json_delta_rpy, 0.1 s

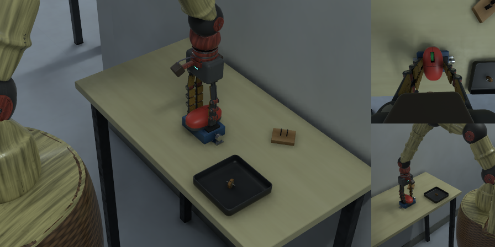R 619 -81 62, 1 0 -100, -34 -94 0, 57. Camera -457 -736 1063, 64 42 -64, 55 -83 0

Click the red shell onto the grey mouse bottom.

{"arm": {"position": {"x": 0.2, "y": 0.5, "z": 2.8}, "grip": 0.35}}
